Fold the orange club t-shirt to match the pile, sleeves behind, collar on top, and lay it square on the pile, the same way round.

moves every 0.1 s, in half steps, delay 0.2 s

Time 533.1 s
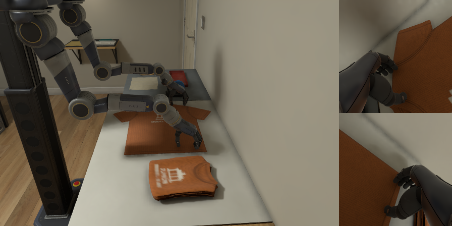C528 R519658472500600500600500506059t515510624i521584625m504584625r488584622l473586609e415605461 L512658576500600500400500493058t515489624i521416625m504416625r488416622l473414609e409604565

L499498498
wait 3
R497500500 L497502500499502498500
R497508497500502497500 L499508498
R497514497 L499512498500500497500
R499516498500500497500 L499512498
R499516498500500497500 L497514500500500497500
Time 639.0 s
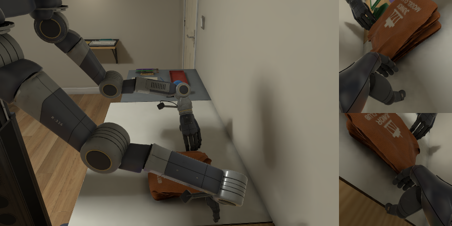C528 R533656381510599501491500600047t515516624i521578625m504578625r487578622l473580609e462584364 L519656466510599501485500599046t515484625i521422625m504422625r488421622l472420609e438594489

R496498511502502499500 L498498491
R496498511 L499498493
R495498509 L499498493
R496498508 L499498493
R496498508 L498498494
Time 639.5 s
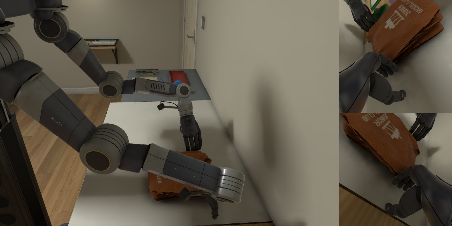C528 R533656384511599501491499600047t515516624i521578625m504578625r487578622l473580609e460586366 L519656463510599501485500599046t515484625i521422625m504422625r488421622l472420609e438594488

R495498509 L498498494
R495498509 L498498491
R495498509 L498498491
R496498511 L498498491
R496498511m501502501 L499500493
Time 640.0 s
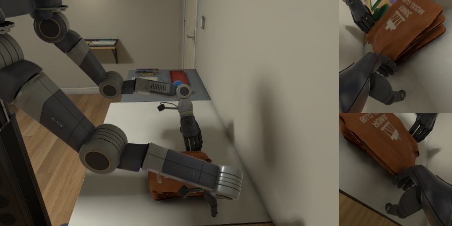C528 R532656386511599502491499600046t515516624i521578625m504577625r487578622l473580609e460587367 L519656461510599501485500599046t515484625i521422625m504423625r488421622l472420609e438594488

R496498511 L499500493m500498500
R495500512m500505501 L500498490
Rm500506501 Lm500495501
R497498500500500500500m500508501 L498500501m500493501
R497500497m500510501 Lm500491502
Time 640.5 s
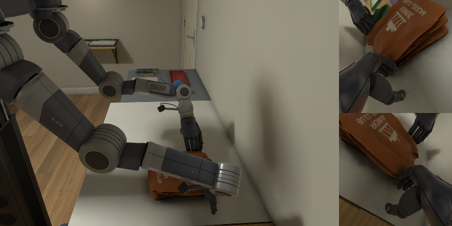C528 R532656388511599502492499600044t515516624i521577625m504573625r487578622l473580609e459587368 L520656459510599501484500599044t515484625i521422625m504427624r488421622l472420609e438594487

R497502500m500509501 Lm500491501
Rm500508501 Lm500492501
Lm500492501
Lm500491501
Rm500508501 L497500500
R496502495498498501500 L495498504
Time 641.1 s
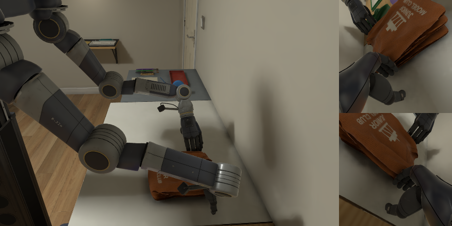C528 R533655388511599502492499600046t515516624i521578625m504577625r487578622l473580609e459587368 L520656460510599501484501599045t515484625i521422625m504424625r488422622l472420609e438594487

R497502490 L496498508m500492501
R497502487 L496498511
R497500487 L496496514
R497498487497500503500m499500500 L496496514m499499500
R498496488m500498500 L496494514m500504499
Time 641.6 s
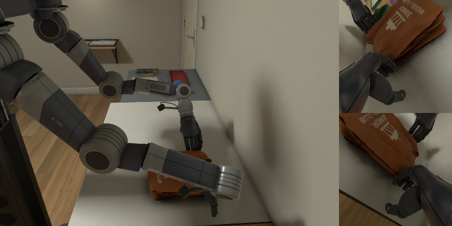C528 R533656385511599502491499600050t515516624i521578625m504583626r487578622l473580609e460586367 L519656462510599501485501599049t515484625i521422625m504417626r488422622l472420609e438594488

R500494490m500495499 L496494511m500506499
R498494491m500495499 L495492509
R496488493 L496488508500498500500
R495480494 L495480507
R495472494500502500500 L494472505500498500500
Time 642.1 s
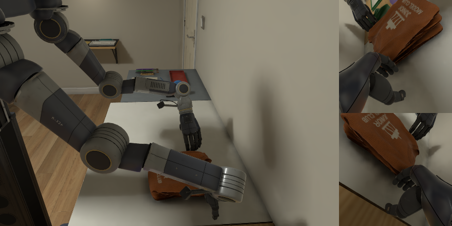C528 R533655383509600501491500600048t515516624i521578625m504579625r487578622l473580609e461585365 L519654465510599501484500599047t515484625i521422625m504421625r488422622l472420609e437595489

R492466494500504500500 L492466506500496500500
R491458495500506500500 L492460506500494500500
R490456498500506500500 L493458504500494500500
R490460498502506499500 L491460502498494501500
R490464498503506500500t500498500i500503500m500502500r500503500l500503500 L493464501498494501500t500503500i500497500m500498500r500498500l500498500
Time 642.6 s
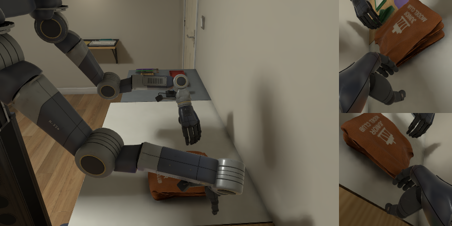C528 R532646381510600500495500600047t515516624i521578625m504578625r487578622l473580609e458589365 L518646467510599502481501598047t515484625i521422625m504422625r488422622l472420609e435596490

R490468498501506502500 L493470501500494500500
R489474499500508500500t500496500i500504500m500504500r500505500l500504500 L492472499500492500500t500504500i500496500m500496500r500496500l500496500
R487476500500508500500 L489474499498490501500t500503500
R486474501501510502500t500496500i500503500m500503500r500503500l500503500 L486474499498490501500t500504500i500497500m500497500r500496500l500497500
R483474501501510502500t500496500i500503500m500503500r500503500 L485476497498490501500t500504500i500497500m500497500r500497500l501498500
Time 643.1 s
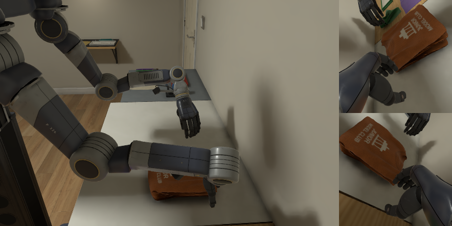C528 R529638380510599501501499600054t515513624i521581625m504581625r487582622l473584609e454592366 L516637467510599502474501597054t515487625i521419625m504419625r488418622l472416609e432597490

R482474500501512502500i500503500m500503500l500503500 L485476497497488500500t500504500i500496500m500497500r500497500l501497500
R479476499501512502500t500496500i500504500m500504500r500504500l500503500 L485476497497488500500t500504500i500496500m500496500r500496500l500496500
R479476499501514502500l500503500 L483474496498486501500i500496500m500496500r500496500
R479476499501516502500t500496500i500504500m500504500r500504500l500503499 L481476495500486503500t501504500i500496500m500496500r500496500l500497499
R477476501503516503500t500497500i500503500 L478476495498484501500t501504500i500496500m500496500r500496500l500497499
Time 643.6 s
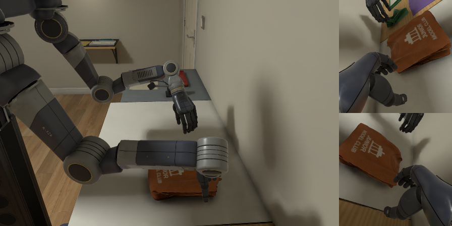C528 R525631380509600501512498599064t515507624i521586625m504586625r487587622l472589609e449596367 L512631466509600501464503593065t514493625i521413625m504414625r488413622l472410609e428600489

R476476502503516503500t500495500i500504500m500504500r500504500l500504498 L476478493497484503500t500504500i500496500m500496500r500496500l500496498
R473478502503516503500 L476478493497482503500t500504500i500497500m500496500r500496500l500496498
R472478500503518503500t500495500i500504500m501505500r500505499l499506498 L476478493497482503500t500504500i500497500m500496500r500497500l500496498
R470478501503520503500l499506498 L474478493497480503500t500504500i500496500m500496500r500496500l499494498
R468478503503522503500t500496500i500505500m500504500r500504500l499506497 L472478492497480503500t500504500i500496500m500496500
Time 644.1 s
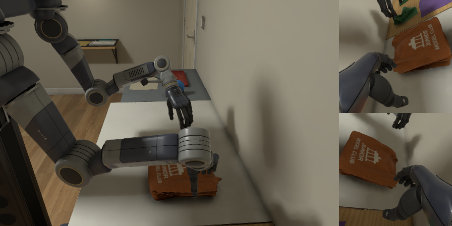C528 R519625381507600502528497596075t515502624i521592625m504592625r487592622l473590609e443600369 L507625464507600500449504586077t515499625i521407625m504407625r487407622l473409608e423603487

R468480503503522503500t500497500m500503500r500503500l500504498 L470480491496480501500t500504500i500496500m500496500r500496500l499494497
R467480501503522503500t500496500i500504500m500504500r501504500l500504498 L470480491496478501500t500503500i500497500m500497500r500496500l500495498
R466480502504522505500t500497500i500503500m500504500r501503500l500505498 L468482490497476503500t500504500i500496500m500496500r500495500l500495497
R463482502505524503500t500496500i500504500m500504500r500504500l499506497 L467482488495476504500
R461484503505526503500t500497500m500504500r500504500 L466482490494476502500t500504499i500497500m500496500r500496500l499495498
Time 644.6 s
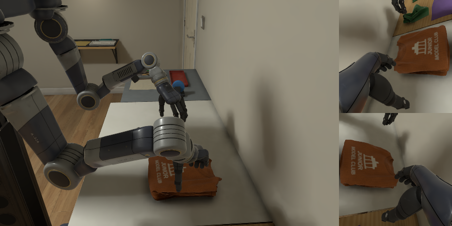C528 R510619381504600503547495588088t515495624i521598625m504598625r488599621l473596606e434604371 L499619462506600497433506574089t515505625i521401625m504401625r487400622l473403606e415606484

R461484503505526503500t500496499i500503500m500504500r500504500l500504498 L464482488494474502500i500497500m500497500
R460484505504526502500i500503499m500504500r500504500 L463484486496472501500t500504499i500497499m500496500r500496500l499495497
R457484504504528502500t500496499i500503499m500504500r500504500l500502499 L463486486494472499500i500498499m500496500l500497498
R457484504505528503500l500501499 L460486486493472501500i500497499
R456486503507528502500 L459486485494472502500l501500500
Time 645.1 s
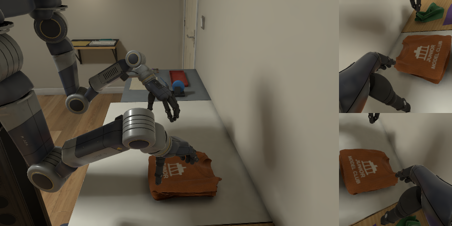C528 R500615382503600507568493573096t515490624i521603625m504605625r488605622l472603603e423607372 L490615458505600494416508554096t515511623i521398625m504395625r487394622l472397603e405609480

R454488504507530502500 L459488485494470499500l500501501
R453490505507532502500 L458490483494470499500
R451490507507532502500 L455490483493468501500l500499500
R449492508506532501500 L455490483492468499500
R452492508507530499500 L458492483493470498500
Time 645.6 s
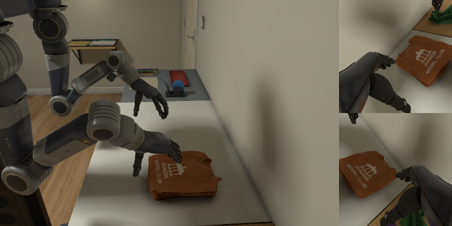C528 R488612383504599512586490550096t515488623i521602625m504606625r488607622l473601604e407609372 L479611454507599489405510528096t515512623i521395624m504393625r487393622l472397603e391609476

R470494504504518499500 L473496489497482500500
R488498502 L489498496500494500500
L500500500
hold
hold
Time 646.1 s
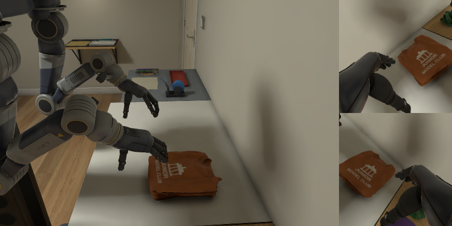C528 R480610385507599515593488534096t515488623i521602625m504606625r488607622l473601604e391608371 L472610451511599487401512510096t515512623i521395624m504393625r487393622l472397603e379608475

R497498500
hold
hold
hold
hold
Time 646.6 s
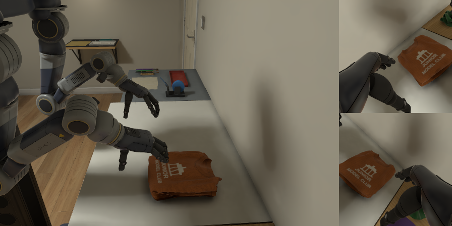C528 R480610385507599515593489534096t515488623i521602625m504606625r488607622l473601604e392608371 L472610451510599487401512510096t515512623i521395624m504393625r487393622l472397603e380608475

hold
hold
hold
hold
hold
hold
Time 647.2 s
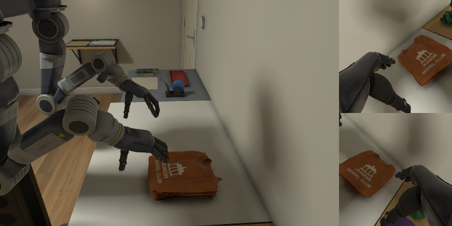C528 R480610385507599515593489534096t515488623i521602625m504606625r488607622l473601604e392608371 L472610451510599487401512510096t515512623i521395624m504393625r487393622l472397603e380608475

hold
hold
hold
hold
hold
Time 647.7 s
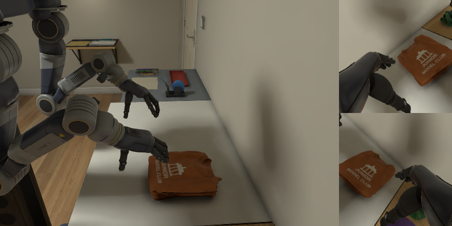C528 R480610385507599515593489534096t515488623i521602625m504606625r488607622l473601604e392608371 L472610451510599487401512510096t515512623i521395624m504393625r487393622l472397603e380608475

done
